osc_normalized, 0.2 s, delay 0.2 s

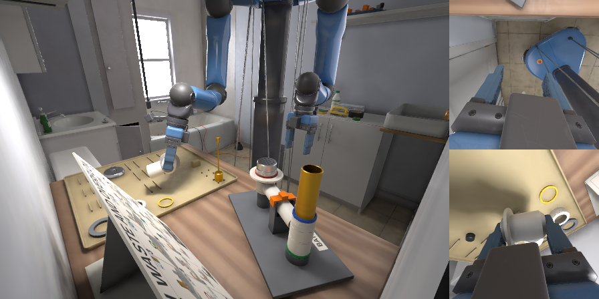R 521 -247 955, 26 -17 -95, 88 45 16, 68. L 308 154 971, 11 -3 -99, -64 -77 -5, 70. Base. Camera 1064 121 1268, -88 -28 -39, -30 95 -1

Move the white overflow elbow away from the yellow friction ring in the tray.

[-0.076, -0.035, 0.017, 0.343, -0.045, -0.206, -0.23, 0.000, 0.000, 0.000, 0.000, 0.000, 0.000, -0.49, 0.000, 0.000, 0.000]
